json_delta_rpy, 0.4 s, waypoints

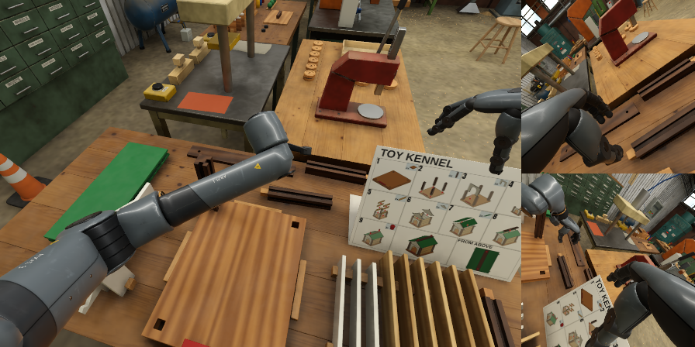R 473 -377 385, -1 0 -100, 91 42 -1, 96, tips 17 -13 122, 29 106 123, 6 107 125, -18 107 121. L 631 -44 185, 4 0 -100, -98 18 -4, 50, tips 17 -13 123, 27 -80 125, 6 -80 125, -16 -80 121. Base. Head 0 49. Camera 128 0 699, 66 0 -75, 0 -100 0

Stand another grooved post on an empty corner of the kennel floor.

{"right": {"position": {"x": -0.1, "y": 0.3, "z": 0.0}, "thumb": {"thumb_x": 0.0, "thumb_y": 0.1, "thumb_z": 0.0}, "index": {"index_x": 0.0, "index_y": -0.1, "index_z": 0.0}, "ring": {"ring_x": 0.0, "ring_y": -0.1, "ring_z": 0.0}}, "left": {"position": {"x": -15.1, "y": -94.2, "z": -121.9}, "rotation": {"roll": 0.1, "pitch": 1.9, "yaw": -0.8}, "thumb": {"thumb_x": 0.1, "thumb_y": 0.2, "thumb_z": 0.0}, "index": {"index_x": -0.3, "index_y": 0.7, "index_z": 0.0}, "middle": {"middle_x": 0.0, "middle_y": 0.4, "middle_z": -0.3}, "ring": {"ring_x": -0.2, "ring_y": 0.7, "ring_z": 0.2}}}
